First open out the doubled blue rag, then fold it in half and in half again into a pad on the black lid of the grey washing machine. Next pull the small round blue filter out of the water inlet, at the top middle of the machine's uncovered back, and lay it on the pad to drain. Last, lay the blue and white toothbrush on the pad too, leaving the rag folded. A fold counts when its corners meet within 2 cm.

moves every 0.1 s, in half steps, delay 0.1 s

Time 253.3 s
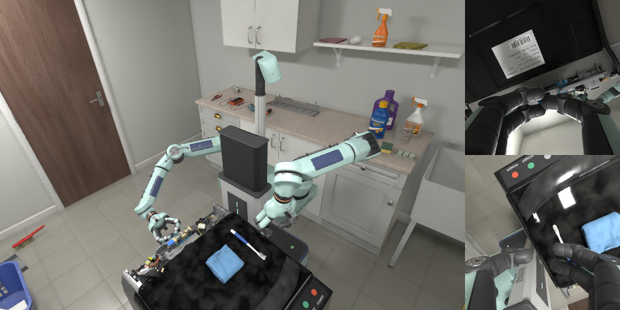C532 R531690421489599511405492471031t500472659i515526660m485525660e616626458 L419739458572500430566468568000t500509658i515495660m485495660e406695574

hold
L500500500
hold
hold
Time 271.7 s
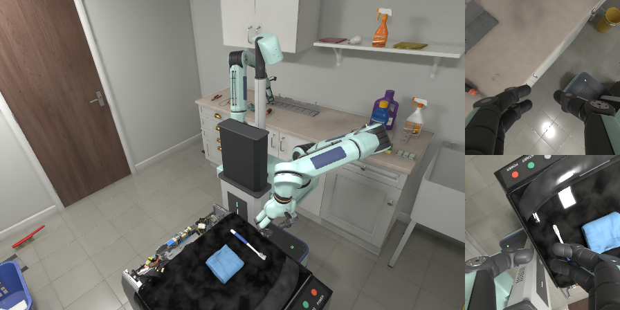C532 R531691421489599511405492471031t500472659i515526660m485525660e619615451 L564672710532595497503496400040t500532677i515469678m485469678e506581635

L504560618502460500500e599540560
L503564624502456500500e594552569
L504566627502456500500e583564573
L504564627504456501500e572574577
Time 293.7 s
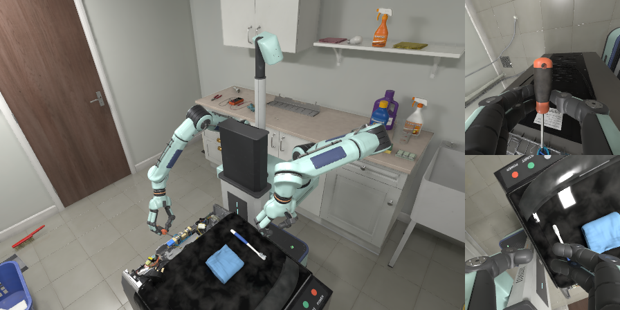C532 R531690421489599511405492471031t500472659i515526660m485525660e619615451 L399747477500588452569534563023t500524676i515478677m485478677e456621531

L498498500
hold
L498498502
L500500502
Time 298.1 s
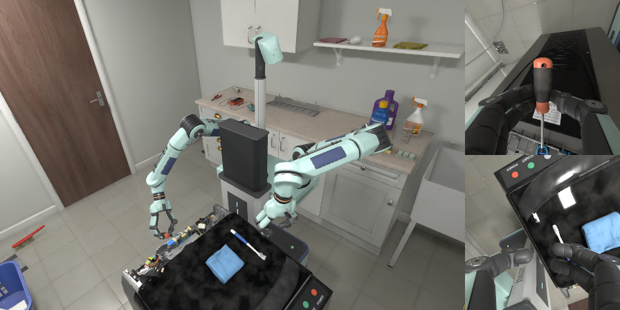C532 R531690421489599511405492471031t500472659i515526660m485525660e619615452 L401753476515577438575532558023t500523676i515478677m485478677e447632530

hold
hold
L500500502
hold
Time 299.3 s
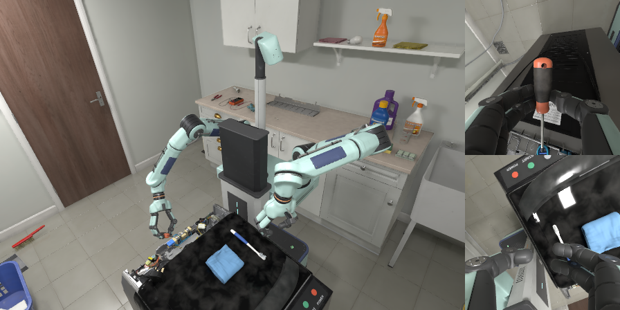C532 R531690421489599511405492471031t500472659i515526660m485525660e619615452 L401753476515577438575532558023t500523676i515478677m485478677e447632530

L500502502
hold
hold
hold
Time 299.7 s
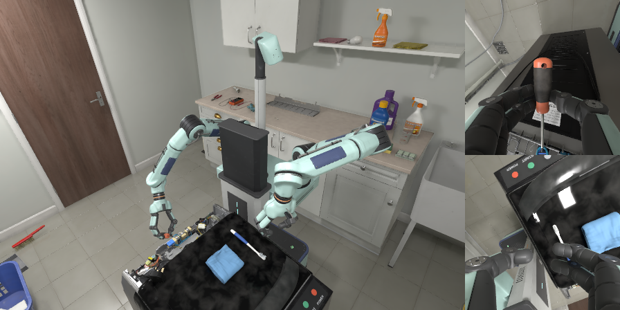C532 R531690421489599511405492471031t500472659i515526660m485525660e619615452 L401754476515577438575532558023t500523676i515478677m485478677e447632530

hold
L505508497495500495500
L507514495492500490500e480524501
L505512497493500491500e489522496
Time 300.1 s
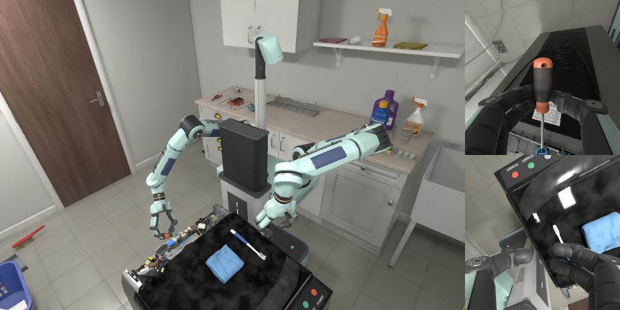C532 R531690421489599511405492471031t500472659i515526660m485525660e619615452 L402755476517576437576531557023t500523676i515478677m485478677e446633531

L502502498e501512492
L502496500498500500500e505504493
L502494500e505498497
L500496500
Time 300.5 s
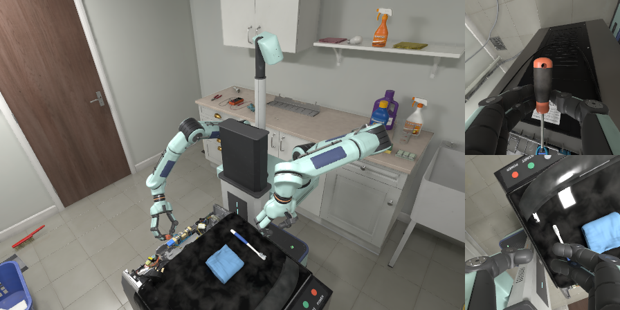C532 R531690421489599511405492471031t500472659i515526660m485525660e619615451 L402755475519574435577530557023t500523676i515478677m485478677e445636529

L500496500
hold
L498498502
hold
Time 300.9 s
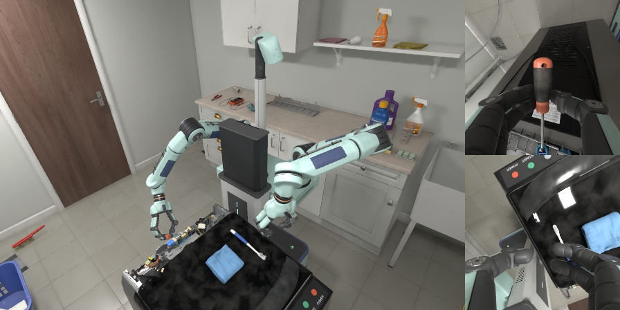C532 R531691421489599511405492471031t500472659i515526660m485525660e619615451 L402755475519574435577530556023t500523676i515478677m485478677e445635529

hold
L500500502
L500502502
L500504502
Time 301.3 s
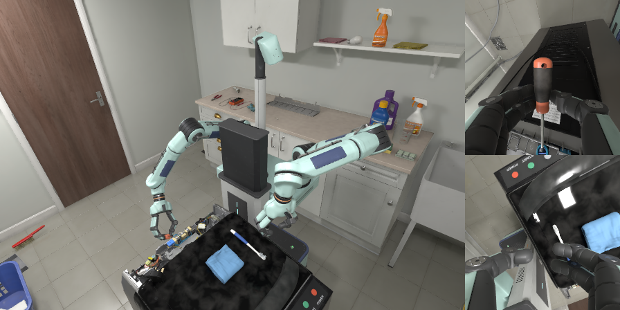C532 R531690421489599511405492471031t500472659i515526660m485525660e619615451 L402755476519574435577531557023t500523676i515478677m485478677e445635530

L500504500
L500502500
hold
hold
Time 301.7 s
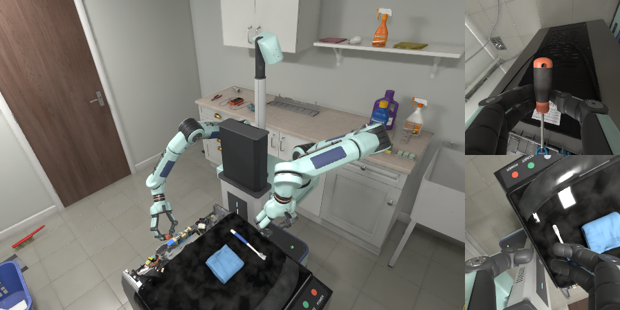C532 R531690421489599511405492471031t500472659i515526660m485525660e619615451 L402756476519573435577531556023t500523676i515478677m485478677e445636529

hold
hold
L502502498496500497500
L505504497495500495500
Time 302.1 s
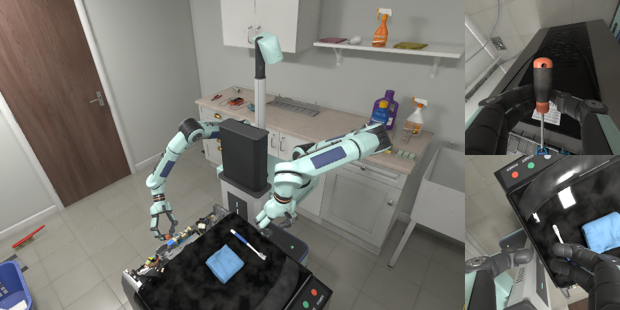C532 R531690421489599511405492471031t500472659i515526660m485525660e619615451 L402756476519573435577531556023t500523676i515478677m485478677e445636529

hold
L502498498
hold
L500496500
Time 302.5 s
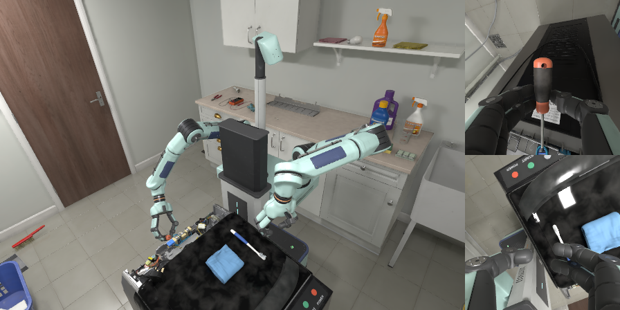C532 R531690421489599511405492471031t500472659i515526660m485525660e619615451 L403756475520572433577530556023t500523676i515478677m485478677e443637530

L498498502
L498498502
hold
L498498502
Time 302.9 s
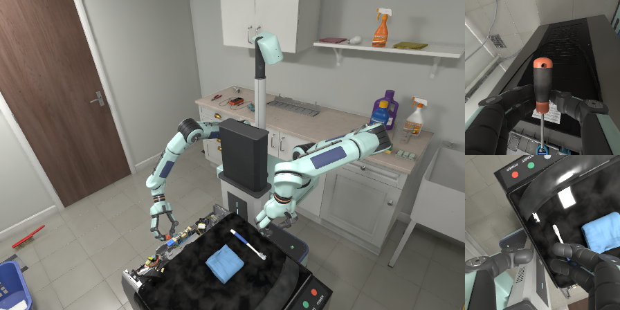C532 R531690421489599511405492471031t500472659i515526660m485525660e619615451 L403756475520572433577530556023t500523676i515478677m485478677e443637530

L498500502
L500502502
L500504502
L500504502
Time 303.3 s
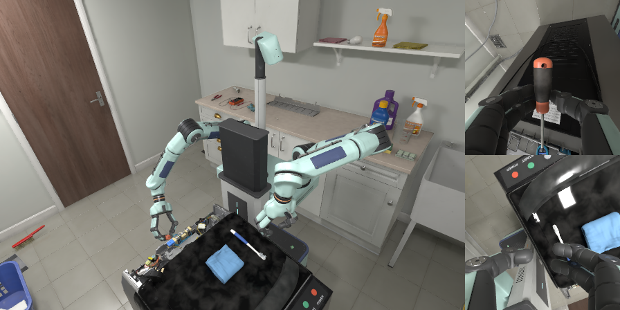C532 R531690421489599511405492471031t500472659i515526660m485525660e619615451 L402756475520572433577530556023t500523676i515478677m485478677e443637530

hold
hold
hold
hold
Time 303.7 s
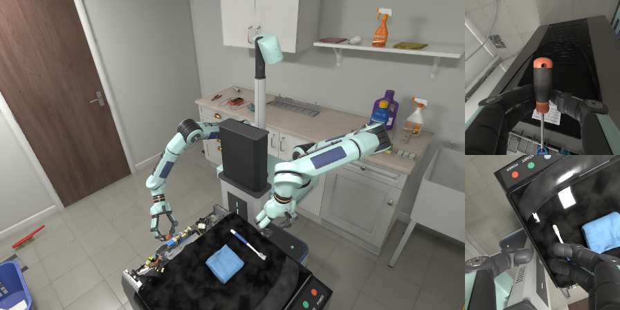C532 R531690421489599511405492471031t500472659i515526660m485525660e619615451 L402757475520572433577530556023t500523676i515478677m485478677e443637530

hold
L502500498
L505498497
hold
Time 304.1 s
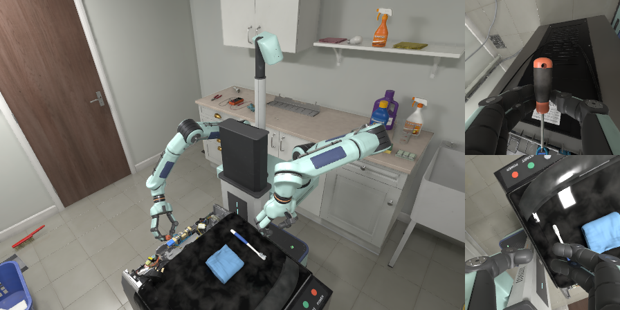C532 R531690421489599511405492471031t500472659i515526660m485525660e619615451 L403757475520572433577530556023t500523676i515478677m485478677e443637530

L500496498
L500494500
hold
L500496502
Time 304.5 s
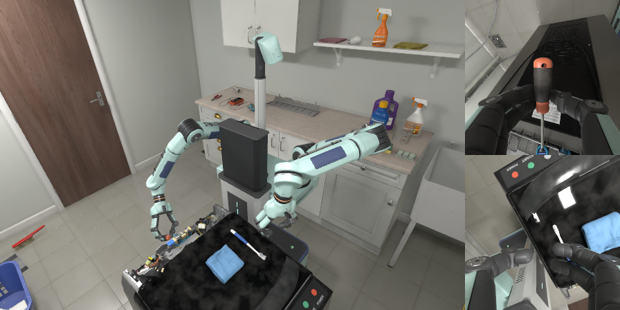C532 R531690421489599511405492471031t500472659i515526660m485525660e619615451 L403756475520572433577530556023t500523676i515478677m485478677e444637530

hold
L498498502
hold
hold
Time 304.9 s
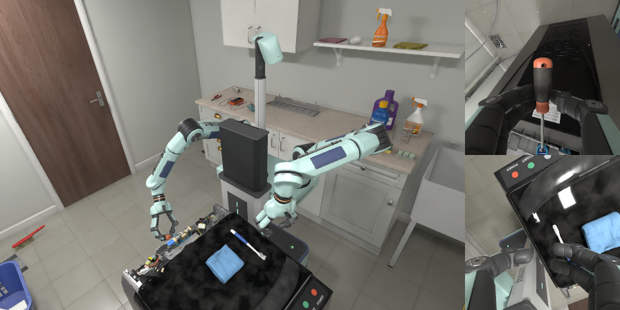C532 R531690421489599511405492471031t500472659i515526660m485525660e619615451 L403756475520572433577530556023t500523676i515478677m485478677e444637530

hold
hold
hold
hold
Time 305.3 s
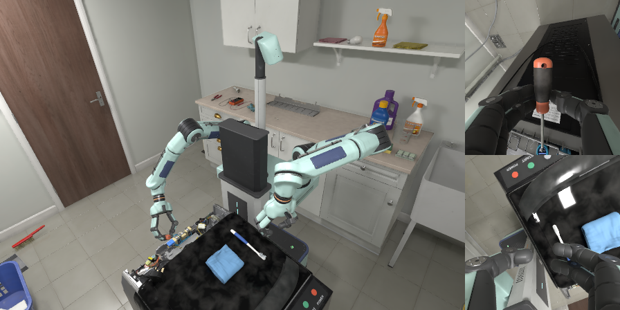C532 R531690421489599511405492471031t500472659i515526660m485525660e619615451 L403756475520572433577530556023t500523676i515478677m485478677e443637530

L500502502
L500504502
L500504502
L500504500
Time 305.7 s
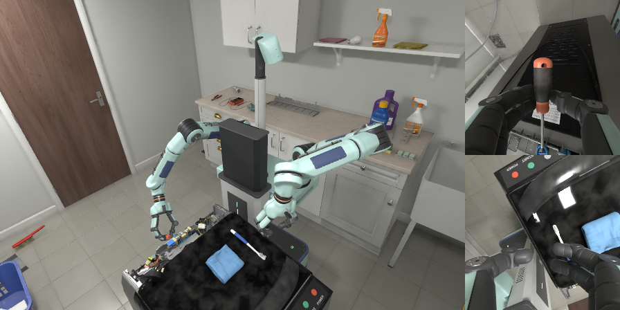C532 R531690421489599511405492471031t500472659i515526660m485525660e619615451 L402756475520572433577530556023t500523676i515478677m485478677e443637530

hold
hold
hold
hold
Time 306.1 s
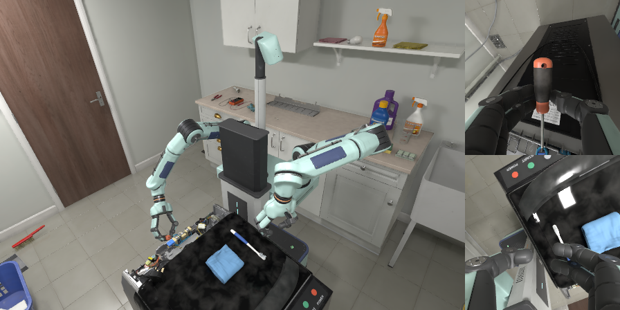C532 R531690421489599511405492471031t500472659i515526660m485525660e619615451 L402757475520572433577530556023t500523676i515478677m485478677e443637530

L502498498
hold
hold
L500498500
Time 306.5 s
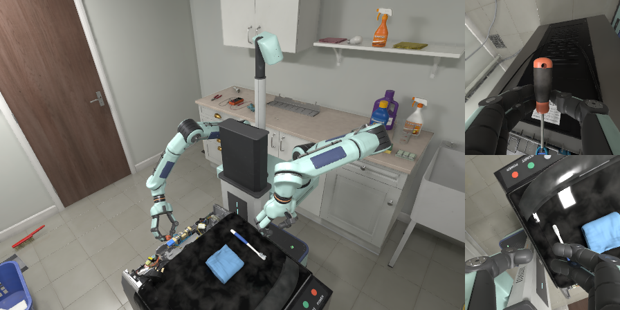C532 R531690421489599511405492471031t500472659i515526660m485525660e619615451 L403757475520572433577530556023t500523676i515478677m485478677e443637530

L500496500
L500494500
hold
L500498502
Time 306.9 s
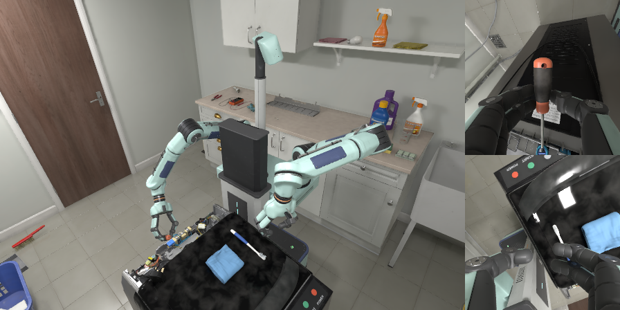C532 R531690421489599511405492471031t500472659i515526660m485525660e619615451 L403756475520572433577530556023t500523676i515478677m485478677e443637530

L500498502
L498498502
hold
L500500502
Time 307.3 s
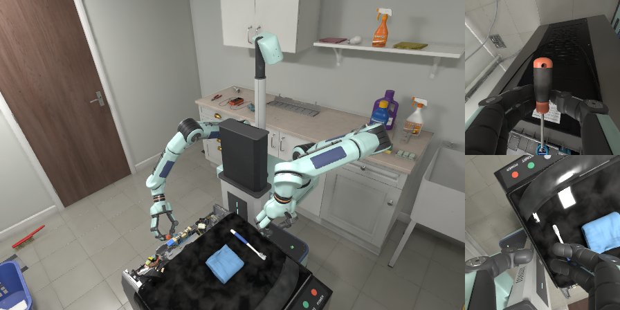C532 R531690421489599511405492471031t500472659i515526660m485525660e619615451 L402756475520572433577530556023t500523676i515478677m485478677e443637530

L500502502
L500504502t500485494m500510497
L500506500
hold
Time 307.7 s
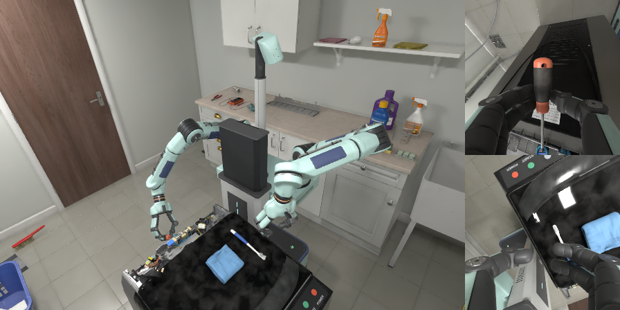C532 R531690421489599511405492471031t500472659i515526660m485525660e619615451 L402756475520572433577530556023t500523676i515478677m485478677e443637530

hold
hold
hold
hold
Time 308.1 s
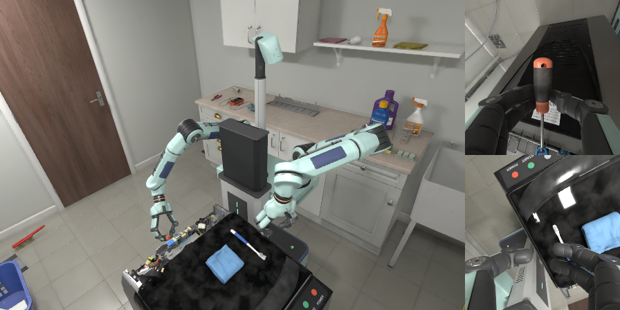C532 R531690421489599511405492471031t500472659i515526660m485525660e619615451 L402757475520572433577530556023t500523676i515478677m485478678e443637530

L500498500
L502496500
L502496498
L500496500
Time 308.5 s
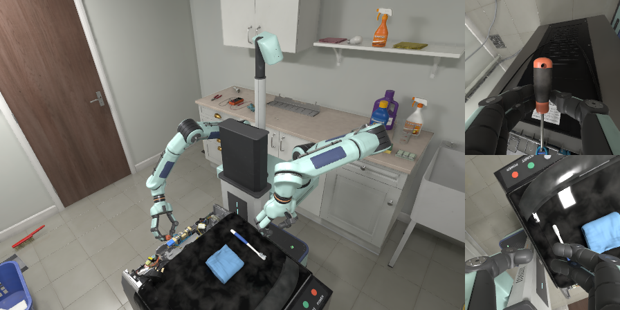C532 R531690421489599511405492471031t500472659i515526660m485525660e619615451 L403757475520572433577530556023t500523676i515478677m485478678e443637530

L500496500
L500494502
hold
L498498502
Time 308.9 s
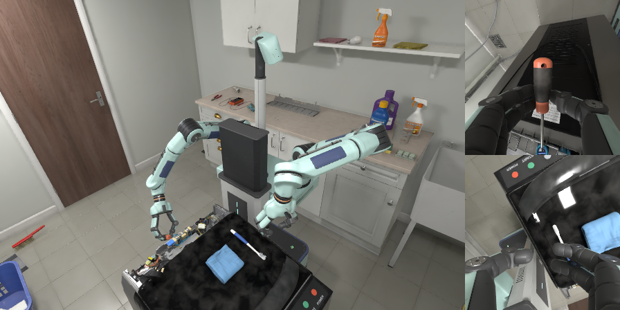C532 R531690421489599511405492471031t500472659i515526660m485525660e619615451 L403756475520572433577530556023t500523676i515478677m485478678e443637530

hold
hold
hold
hold
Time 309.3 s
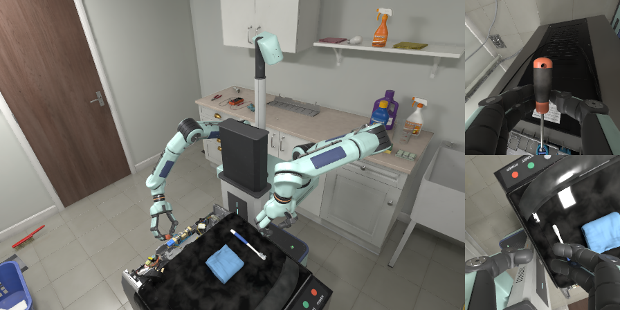C532 R531690421489599511405492471031t500472659i515526660m485525660e619615451 L402756475520572433577530556023t500523676i515478677m485478678e443637531

hold
hold
hold
L500500502
